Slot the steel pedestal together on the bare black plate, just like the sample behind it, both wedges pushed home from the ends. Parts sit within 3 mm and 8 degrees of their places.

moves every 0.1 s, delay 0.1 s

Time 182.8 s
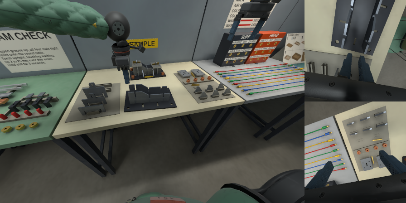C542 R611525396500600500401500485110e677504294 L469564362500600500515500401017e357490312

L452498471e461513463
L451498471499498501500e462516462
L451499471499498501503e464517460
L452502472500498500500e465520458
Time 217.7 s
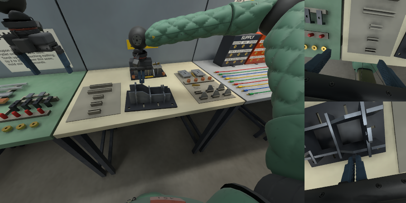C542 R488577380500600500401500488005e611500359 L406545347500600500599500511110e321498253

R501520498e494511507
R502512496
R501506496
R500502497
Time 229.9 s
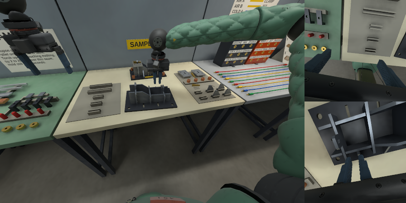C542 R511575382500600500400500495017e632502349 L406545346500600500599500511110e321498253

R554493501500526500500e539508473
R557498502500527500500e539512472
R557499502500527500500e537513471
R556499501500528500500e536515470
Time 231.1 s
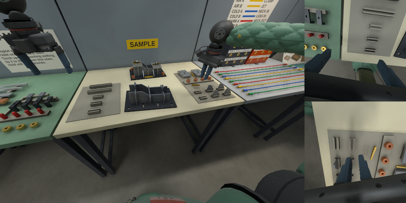C542 R579571384499600500457500590017e678520305 L405545347500600500599500511110e320498254

R529516500500514499500
R511518500
R501512500500501499500
R499503499
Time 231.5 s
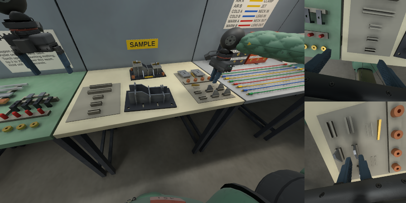C541 R592578385500600500478500597017e683528298 L405545347500600500599500511110e320498254

hold
R499498498
hold
hold
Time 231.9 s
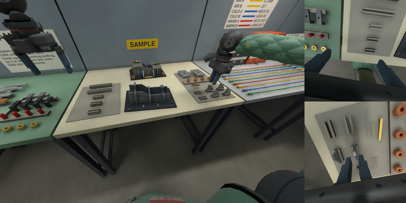C542 R592579385500600500478500597017e683529298 L405545347500600500599500511110e320498254

R498498499
R497498499
hold
hold
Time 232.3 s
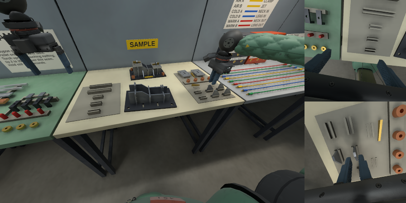C542 R591579385500600500478500597017e683528298 L405545347500600500599500511110e320498254

R499499499
R499505499
R500512499
R500515499500501500500
R500514499
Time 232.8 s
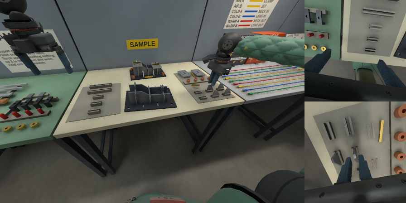C541 R591582385500600500478501597017e683529299 L405545347500600500599500511110e320498254

R500508498
hold
R499498499
R499498499501500500483
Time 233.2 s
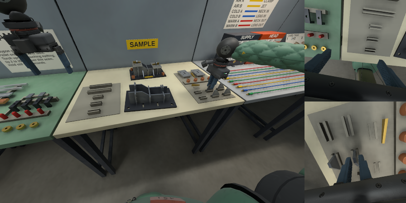C542 R592587385500600499478501598017e683531298 L405545347500600500599500511110e320498254

hold
hold
hold
hold
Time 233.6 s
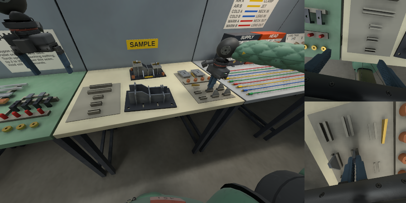C542 R591586385500600500478500598005e684531298 L405545347500600500599500511110e320498254

hold
R499488499
R496478498
R480473495500501500500
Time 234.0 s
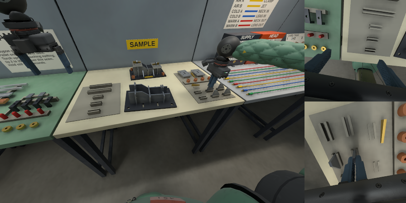C542 R591584385500600500478500598005e683530298 L405545347500600500599500511110e320498254

R462476492
R450484490500502500500e477472532
R444492488500503500500e474470534
R443495487e471472536
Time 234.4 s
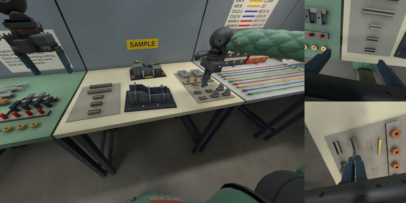C542 R575576382500600500481500598005e678523306 L405545347500600500599500511110e320498254

R445495487500502501500e469474535
R446495487500502501500e466476536
R444496487500502500500e462475538
R443496488500502500500e459475538
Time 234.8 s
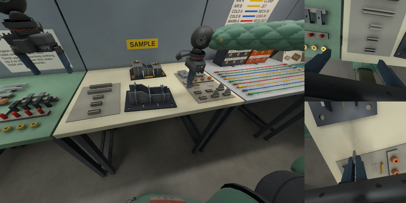C542 R552575377501600500484500599005e666511319 L405545347500600500599500511110e320498254

R445496488500502501500e457476535
R446498488500502501500e456479534
R450502488500502501500e456483532
R467510492
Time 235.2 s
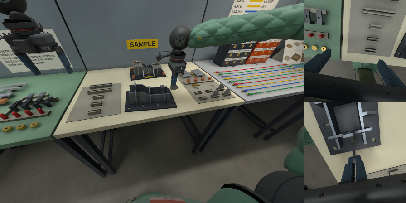C542 R528574372501600500487500599005e649500333 L405545347500600500599500511110e321498254

R485516496500501501500
R498512499
hold
hold
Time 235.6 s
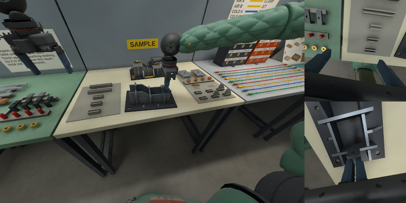C542 R522580371500600500488500599005e642499340 L406545347500600500599500511110e321498253

hold
hold
hold
R502499499
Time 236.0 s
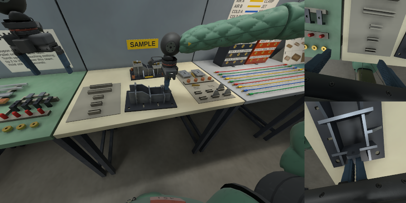C542 R522579371500600500488500599005e642499340 L405545347500600500599500511110e321498253

R503499499
hold
hold
hold
R501508500
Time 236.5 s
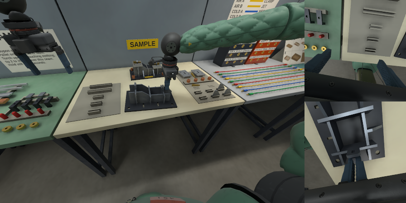C542 R522580371500600500488500599005e642499340 L405545347500600500599500511110e321498253

R501515500
R500515499
R498509498
R498504499
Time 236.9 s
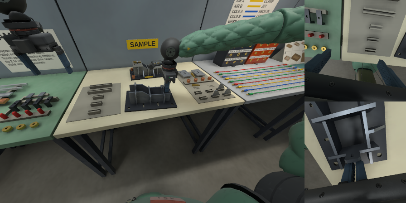C542 R522584371500600500488500599005e642502341 L405545347500600500599500511110e321498253

R500500500
R501499500
R501500499
R501503499e495499503
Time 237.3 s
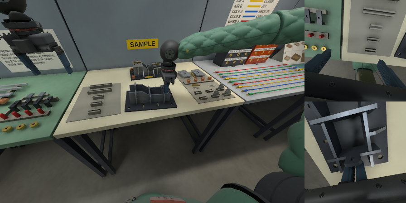C542 R521586371500600500488500599005e641502342 L405545347500600500599500511110e321498253

R501504499e496500503
R501502499
hold
hold
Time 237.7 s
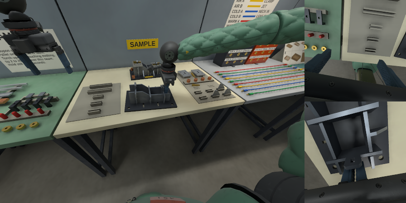C542 R521587371500600500488500599005e640502342 L405545347500600500599500511110e321498253

R501500499500500500512
hold
hold
hold
hold
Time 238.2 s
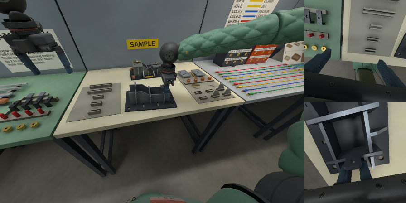C542 R521588371500600500488500599017e640502342 L405545347500600500599500511110e321498253

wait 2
R501490499
R504481499
R516475500
R531475500500499500500
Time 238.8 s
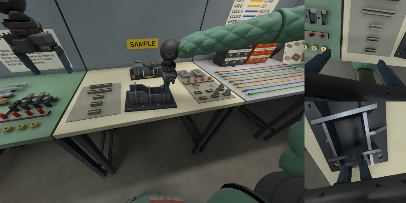C542 R522584370500600500488500599017e641501341 L405545347500600500599500511110e321498253

R544481499500498500500e535509472
R550490500500498500500e538514470
R553495500500498500500e539520468
R552496500500498500500e537523468
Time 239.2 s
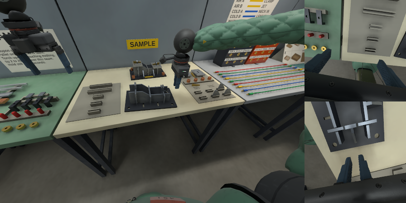C542 R535577371500600500486500599017e656504329 L406545347500600500599500511110e321498253

R552496499500498500500e534525467
R551496500500498499500e531525468
R551496500500498499500e528526468
R552496500500498499500e527527467
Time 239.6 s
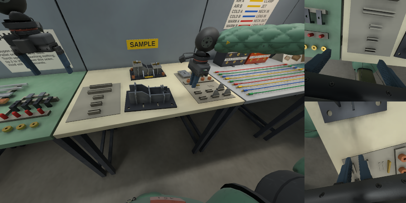C542 R560575371500600500483500599017e672515313 L405545347500600500599500511110e320498254

R551496500500498500500e524526467
R550497500500498500503
R550499500500498499500
R545502499500498499500
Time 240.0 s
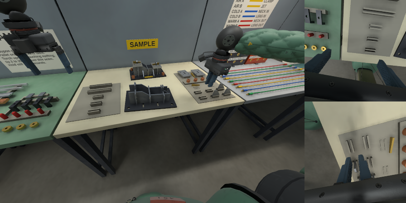C541 R582574372499600500480500598017e684528297 L405545347500600500599500511110e320498254

R529509499
R512514499
R502510499
R499503499
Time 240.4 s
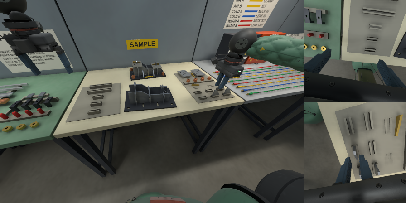C541 R595578372499600500478500598020e688537288 L405545347500600500599500511110e320498254

hold
hold
R500498499
hold
R499498499
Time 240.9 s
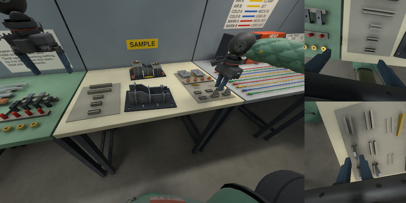C541 R595579372500600500478500598020e689537288 L405545347500600500599500511110e320498254

R498498499
hold
hold
hold
R499505499
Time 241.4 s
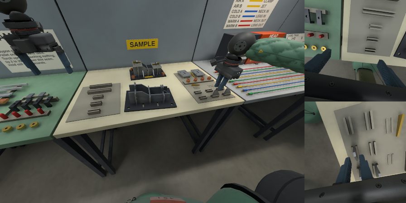C541 R595579372500600500478500598020e688537288 L405545347500600500599500511110e320498254

R499512499
R499516499
R500514499
R500509499
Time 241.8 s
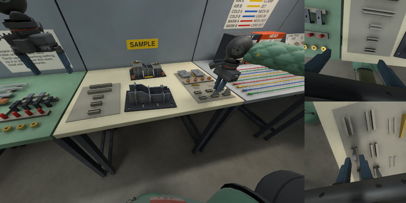C541 R594583372500600500478500598020e689538288 L405545347500600500599500511110e320498254

hold
hold
R499498498500500500480
hold
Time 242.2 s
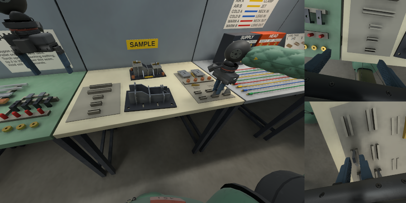C541 R595586372500600500478500598020e689539288 L405545347500600500599500511110e320498254

hold
hold
hold
hold
R499488499e497491505
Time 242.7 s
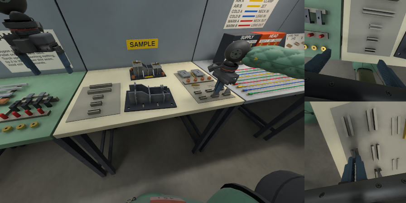C541 R594586372500600500478500598005e689539288 L405545347500600500599500511110e320498254

R496477499500502500500e496487507
R482469496500508500500e492479515
R466471493500515500500e486472525
R453476491500521499500e481464533
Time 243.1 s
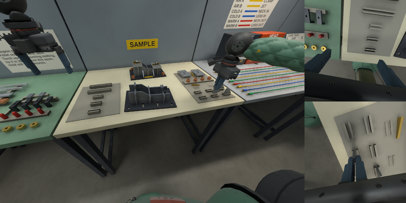C541 R590578371500600500486500599005e687535290 L405545347500600500599500511110e320498254

R446486490500524500500e477462536
R445491489500525500500
R445492489500525501500
R444492489500525501500e466463539
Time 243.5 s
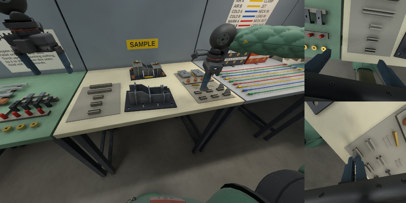C542 R568572367501600500521500598005e679520303 L405545347500600500599500511110e320498254

R444492489500525501500e462461538
R444492489500525500500e459462537
R445492489500525500500e456464536
R445492489500526501500e454464533
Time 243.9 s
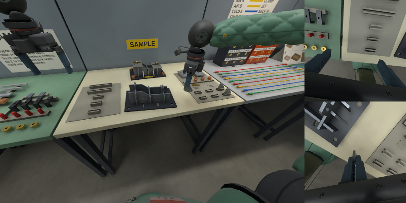C542 R547570363500600500551500586005e664504318 L405545347500600500599500511110e320498254

R445492490501525501500e451465531
R444492489501526501500e446465530
R445491489500525501500e445467526
R444491489500526501500e442468524
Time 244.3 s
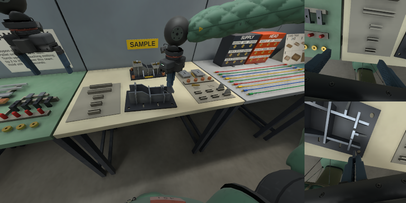C542 R521567358500600500582500557005e644488331 L405545347500600500599500511110e321498254

R445493490500525501500e441471521
R446499490500525501500e439473519
R451509491500523501500
R466527493500516500500
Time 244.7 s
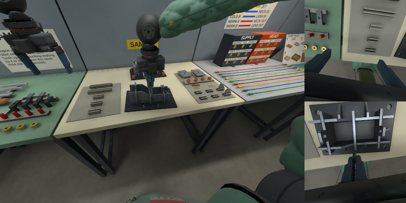C542 R497566354500600500597500523005e620474338 L406545347500600500599500511110e321498254

R485540497500508501500
R497539499
R501528499e487510513
R501513499e490504507
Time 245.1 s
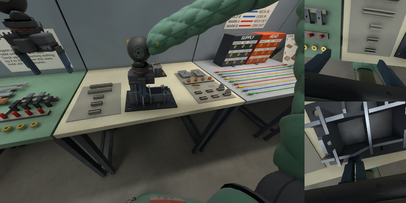C542 R490581353500600500599500512005e607475346 L406545347500600500599500511110e321498254

Re494504505
R501499498
hold
hold
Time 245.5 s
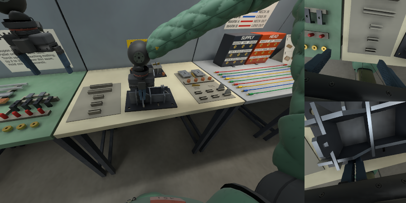C542 R490583353500600500599500512005e605475347 L406545347500600500599500511110e321498254

hold
R502499500
R502499499
R502499499
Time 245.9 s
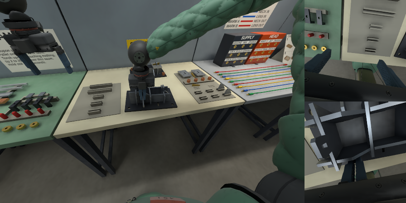C542 R491583353500600500599501512005e605475347 L406545347500600500599500511110e321498254

hold
hold
R501504501
R501508502500501500500
R502506502
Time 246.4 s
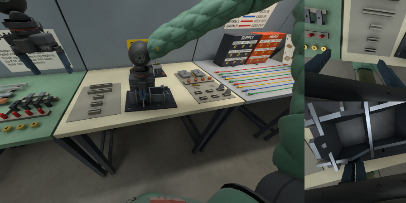C542 R491584353499600500599501512005e605476347 L406545347500600500599500511110e321498254

R502501501
hold
R501499499
R501502499
